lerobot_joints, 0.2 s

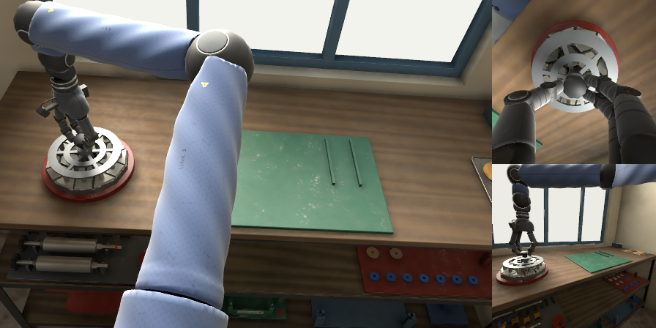R joints 104 5 -103 83 -81 16 114, 793 139 125, -1 -1 -100, 60 80 -1, 34, tips 0 -29 177, 15 27 178, -15 27 177. Torso joints 603. Base. Camera -4 -320 986, 67 1 -74, 9 -99 7
{"j1.pos": 104.4, "j2.pos": 5.1, "j3.pos": -102.5, "j4.pos": 82.5, "j5.pos": -81.3, "j6.pos": 15.6, "j7.pos": 113.8, "grip.pos": 22, "thumb_x.pos": 0.0, "thumb_y.pos": -29.2, "thumb_z.pos": 176.6, "index_x.pos": 15.2, "index_y.pos": 26.7, "index_z.pos": 178.2, "middle_x.pos": -15.2, "middle_y.pos": 27.4, "middle_z.pos": 177.3, "t1.pos": 602.7, "forward.pos": 0.0, "left.pos": 0.0, "turn_left.pos": 0.0}

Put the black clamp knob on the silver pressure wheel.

{"j1.pos": 103.9, "j2.pos": 5.0, "j3.pos": -101.4, "j4.pos": 82.0, "j5.pos": -82.7, "j6.pos": 15.1, "j7.pos": 137.8, "grip.pos": 13, "thumb_x.pos": 0.0, "thumb_y.pos": -9.7, "thumb_z.pos": 170.2, "index_x.pos": 15.2, "index_y.pos": 10.8, "index_z.pos": 173.3, "middle_x.pos": -15.2, "middle_y.pos": 13.1, "middle_z.pos": 172.9, "t1.pos": 602.3, "forward.pos": 0.0, "left.pos": 0.0, "turn_left.pos": 0.0}
